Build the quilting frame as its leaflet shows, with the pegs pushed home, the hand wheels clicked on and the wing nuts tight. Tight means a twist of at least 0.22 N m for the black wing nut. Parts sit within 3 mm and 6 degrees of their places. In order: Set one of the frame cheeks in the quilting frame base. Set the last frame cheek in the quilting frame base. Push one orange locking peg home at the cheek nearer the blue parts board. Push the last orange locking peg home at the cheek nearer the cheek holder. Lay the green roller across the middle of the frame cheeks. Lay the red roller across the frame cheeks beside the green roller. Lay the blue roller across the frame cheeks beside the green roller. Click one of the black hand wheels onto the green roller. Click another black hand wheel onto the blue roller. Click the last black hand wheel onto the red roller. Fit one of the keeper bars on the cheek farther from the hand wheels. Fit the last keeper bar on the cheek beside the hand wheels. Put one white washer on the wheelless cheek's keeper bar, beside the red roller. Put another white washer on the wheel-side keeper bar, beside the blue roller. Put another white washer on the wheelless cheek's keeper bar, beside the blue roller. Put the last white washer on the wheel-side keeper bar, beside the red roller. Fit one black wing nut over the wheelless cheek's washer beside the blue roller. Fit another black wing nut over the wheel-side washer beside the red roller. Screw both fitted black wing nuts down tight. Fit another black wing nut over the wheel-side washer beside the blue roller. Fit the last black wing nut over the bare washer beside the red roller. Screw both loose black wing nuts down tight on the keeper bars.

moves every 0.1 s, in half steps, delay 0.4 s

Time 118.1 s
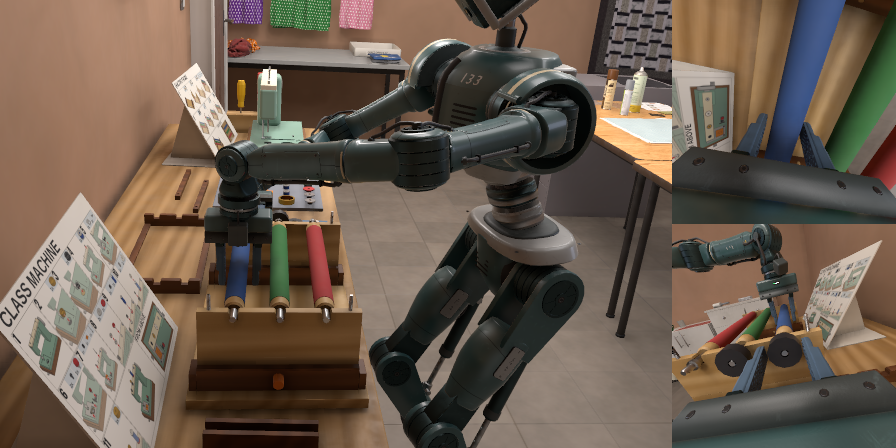C521 R459621568509500400400499491049e506599672 L464627512500600500600500509046e533561485

R528524590551488554500 L500462500
R531524591556482556500 L500482500
R531524591557478553500
R529524592556472551500
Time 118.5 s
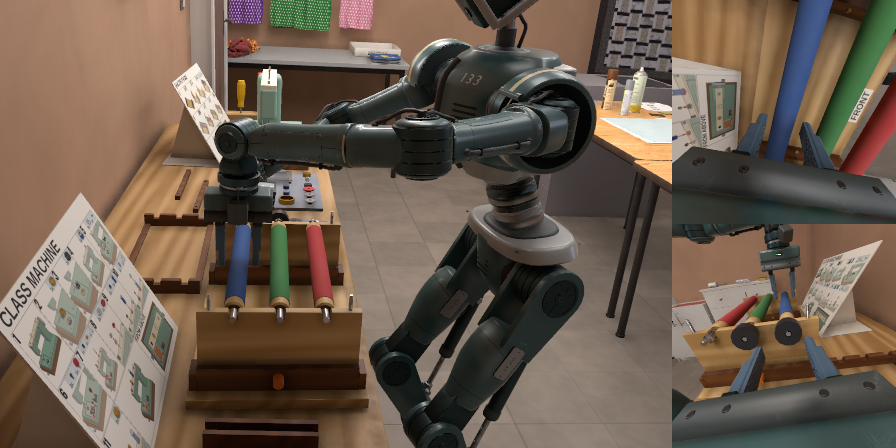C521 R461623581510515402402486488056e507594681 L464616512500600500600500509046e533556484

R530524594557464547500
R531524596557460542500
R530522599559456539500
R530522599560452534500
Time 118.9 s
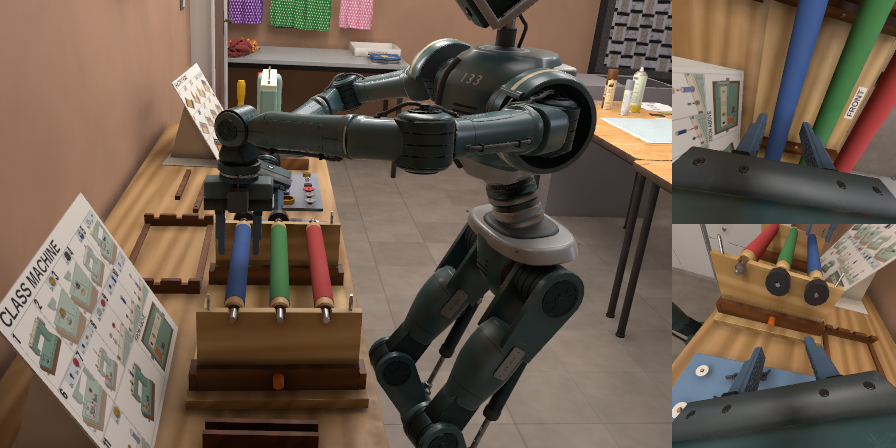C521 R467628601507556418417458464056e511577697 L464613512500600500600500509046e533554484

R529520601560450530500
R530518599559448524500
R527514593558450517500
R521510574546460510500
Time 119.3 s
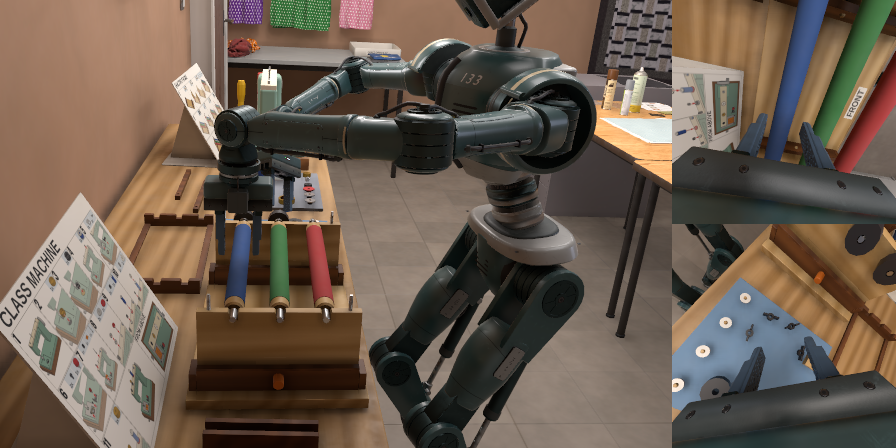C521 R473633621505587450447460425056e516567704 L464613512500600500600500509046e533554484

R512506551531472506500
R507506525516486501500
R503502507506496499500
hold
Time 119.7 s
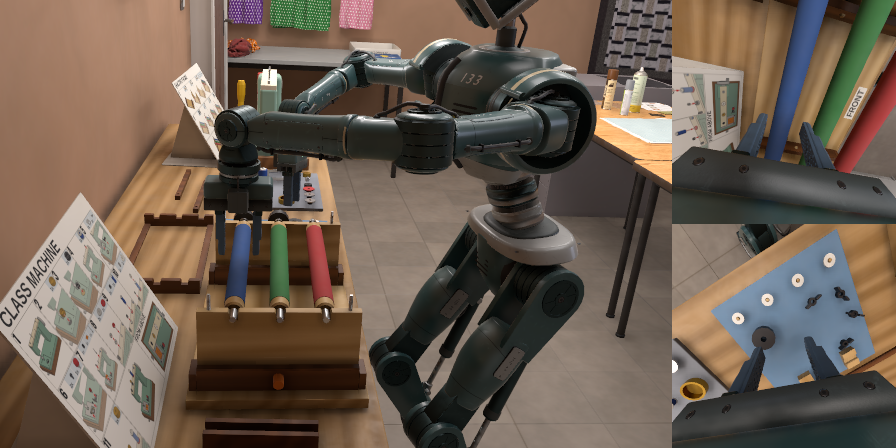C521 R479636641500600491483491402056e519563707 L464613512500600500600500509046e533554484

hold
hold
hold
R500512500
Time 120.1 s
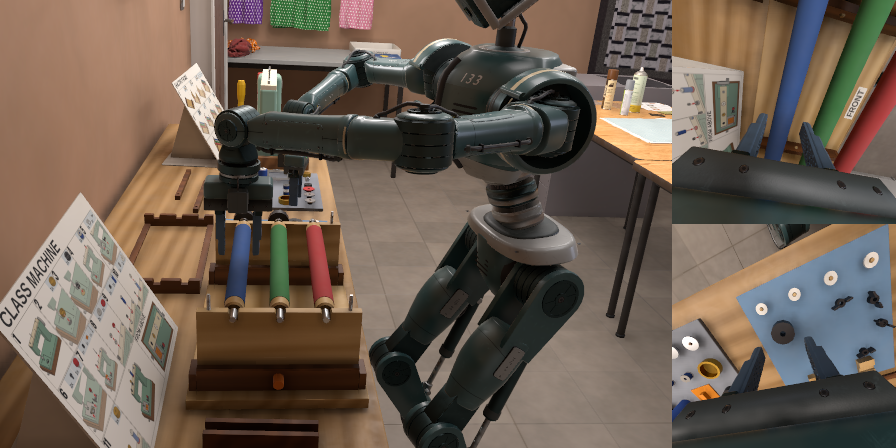C521 R480637646499600501492501400056e519563707 L464613512500600500600500509046e533554484

R498526501e494498496
R499544503500498500500
R497554503
R501558502
R500548500
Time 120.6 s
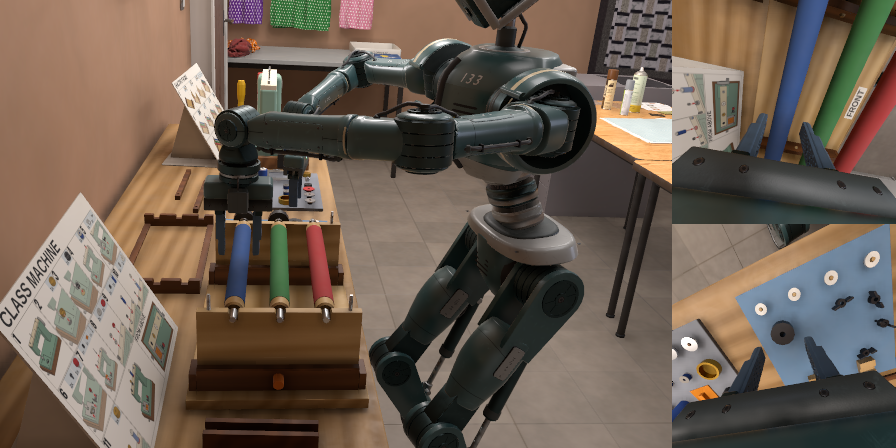C521 R480638646500600501492501400056e519563707 L464613512500600500600500509046e533554484

R500538500
R500528500
R500516500
hold
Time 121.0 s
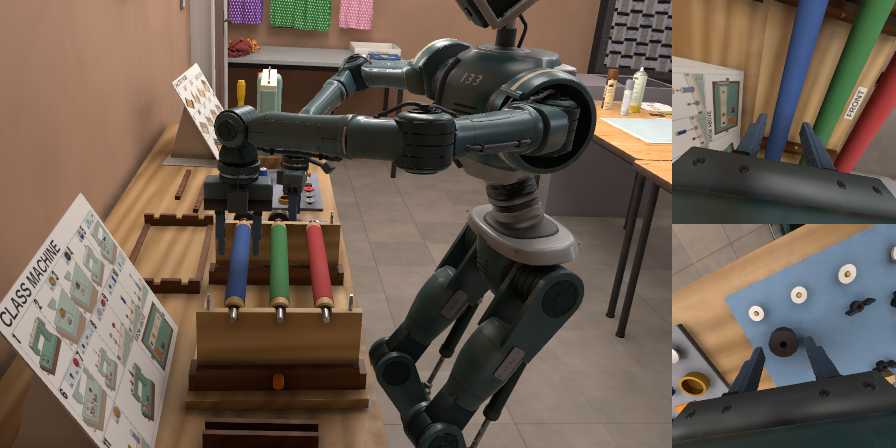C521 R480649647500600501492501400056e517565705 L464613512500600500600500509046e533554484

hold
R501500502499500498460
R501500502499500498460
R500500500500500500460
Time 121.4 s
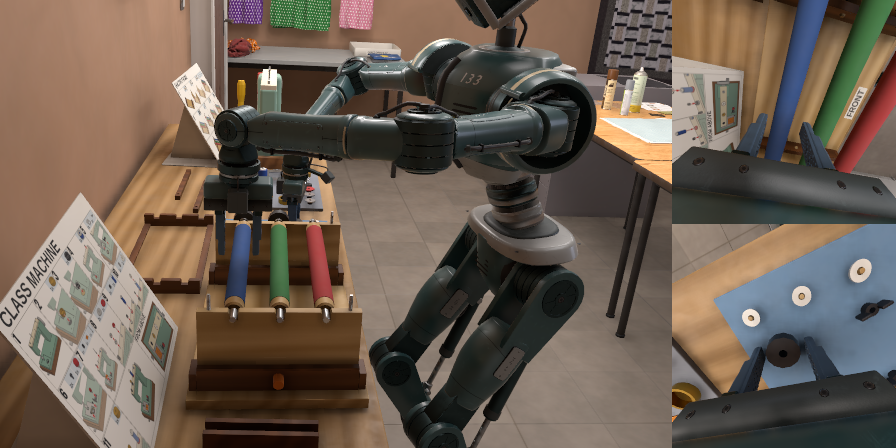C521 R480654647500600501492501400056e516568704 L464613512500600500600500509046e533554484

R500500500500500500460
R500500500500500500490
R500500500500500500490
R500500500500500500490
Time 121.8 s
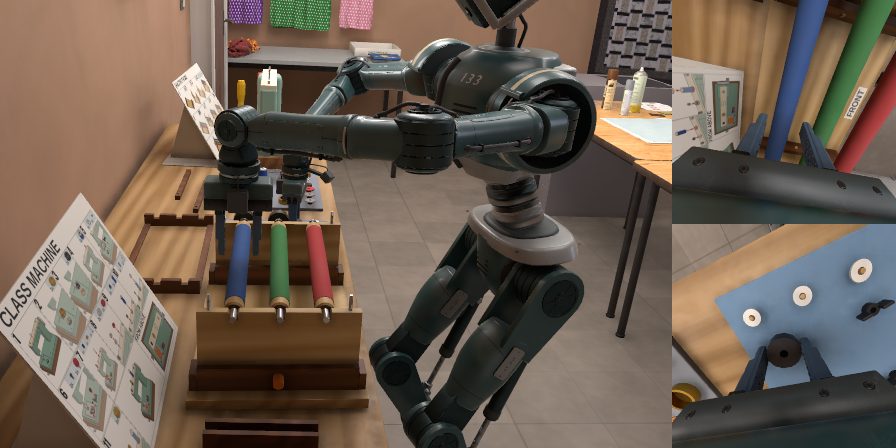C521 R480654647500600501492501400042e516567704 L464613512500600500600500509046e533554484

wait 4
R500484500 L513494494
R499466498498500501500 L530486489
R502448486491508500500 L555478477
R507442466479518497500 L578476469
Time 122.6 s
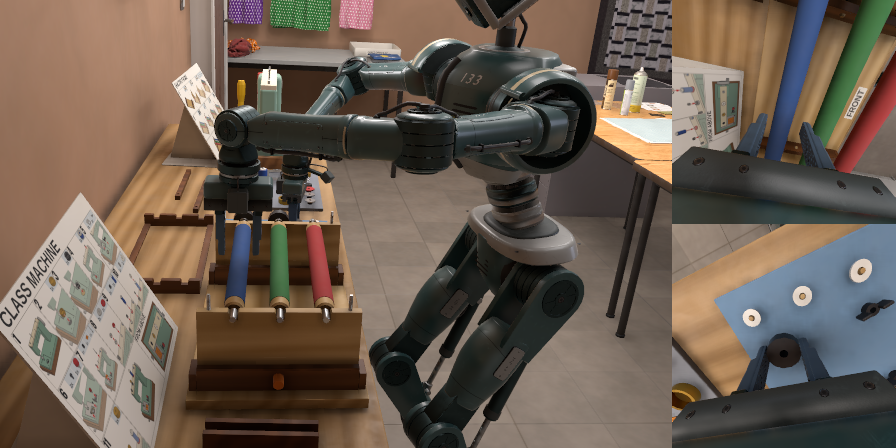C521 R480654647500600501492501400041e516568704 L464613512500600500600500509046e533554484

R511452442463534491500 L593482464e577482436
R514464419447548485500 L599494461
R517472411439554477500 L595508463
R516470409439552473500e516500510 L587518465
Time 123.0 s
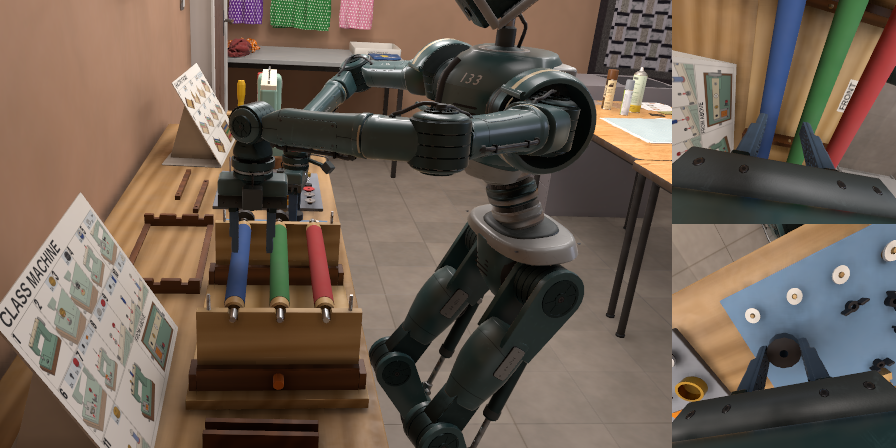C521 R480647645500600496489496401041e518566706 L472610509500600500600500509046e538552479

R516470409439550466500 L567520474
R515468412441546461500 L544516485
R516470414440542455500 L521510493
R515468416441536452500
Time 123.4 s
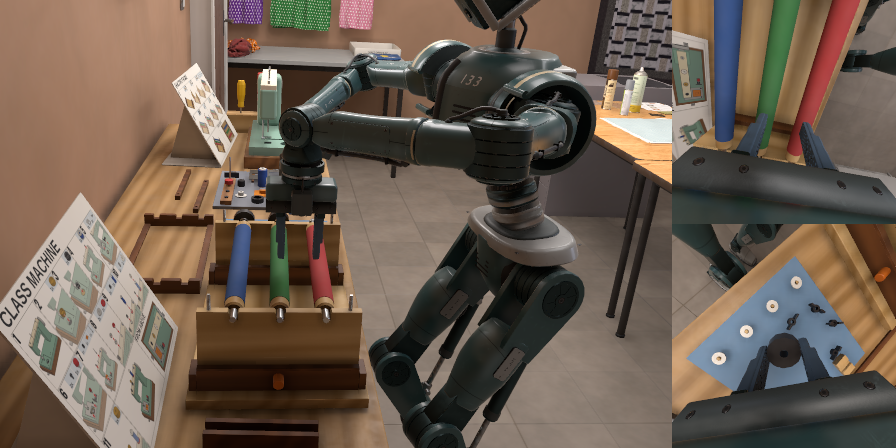C521 R484639628505591458455465418041e522565709 L492609501499600500600501509046e556551466

R515466416441532448500
R515464416442528445500
R516464420443520442500
R515464423445514442500
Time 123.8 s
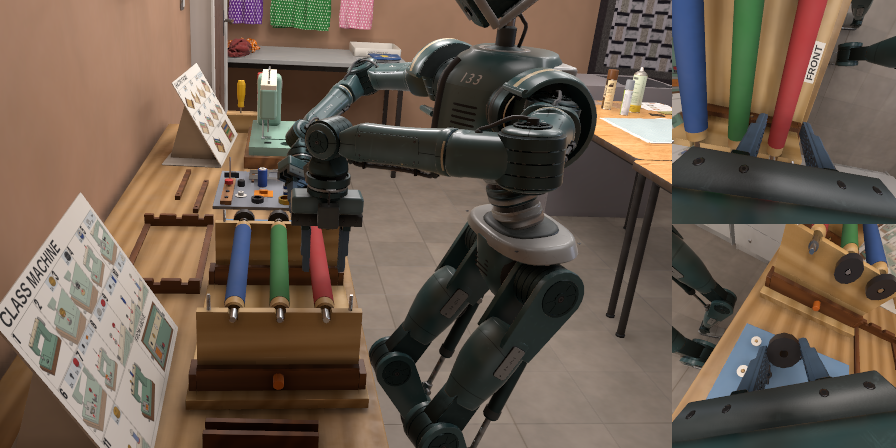C521 R487632609508562422422456456041e523568709 L500612498499600500600501509046e566552461

R512470440454508453500e497566464
R509478456466504465500
R503488479483502481500
hold
